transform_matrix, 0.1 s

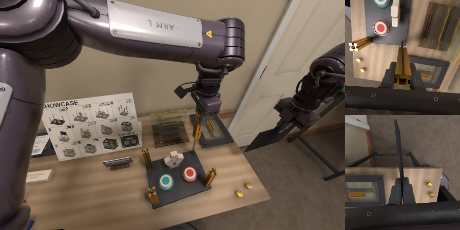R 478 -411 227, 0 0 -100, -94 -34 0, 2. L 461 -84 290, 0 0 -100, 94 34 0, 24. Base. Head 3 46. Camera 137 1 641, 69 4 -72, 5 -100 0
right matrix: 0.337 -0.942 -0.005 0.478 -0.942 -0.337 0.001 -0.411 -0.003 0.004 -1.000 0.227; gripper: 0.002
left matrix: -0.337 0.942 0.000 0.461 0.942 0.337 -0.003 -0.084 -0.003 -0.001 -1.000 0.290; gripper: 0.024
base: 0.000 0.000 0.000
head: 0.051 0.797

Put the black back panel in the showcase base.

right matrix: 0.337 -0.942 -0.004 0.478 -0.942 -0.337 0.001 -0.411 -0.002 0.004 -1.000 0.228; gripper: 0.000
left matrix: -0.336 0.942 0.000 0.460 0.942 0.336 -0.002 -0.084 -0.002 -0.001 -1.000 0.270; gripper: 0.015
head: 0.054 0.797
